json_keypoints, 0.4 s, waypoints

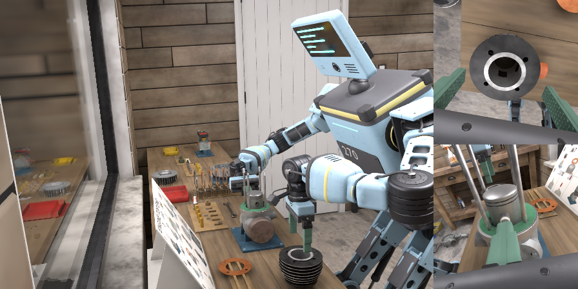R 462 -145 143, 3 98 -18, 100 -3 0, 0. L 424 224 141, 0 0 -100, -7 -100 0, 110. Base. Camera 840 1206 672, -18 -96 -23, -98 20 -6
{"right": {"points": [458.4, -262.6, 164.2, 452.0, -144.3, 142.7, 472.0, -144.9, 142.6]}, "left": {"points": [424.7, 224.1, 260.5, 419.7, 159.0, 140.7, 429.0, 288.4, 140.3]}, "base": [0.0, 0.0, 0.000]}

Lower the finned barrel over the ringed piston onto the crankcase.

{"right": {"points": [459.4, -242.9, 165.0, 452.8, -124.6, 143.6, 473.1, -125.2, 143.5]}, "left": {"points": [424.6, 223.9, 260.4, 419.6, 158.9, 140.6, 429.0, 288.2, 140.2]}}
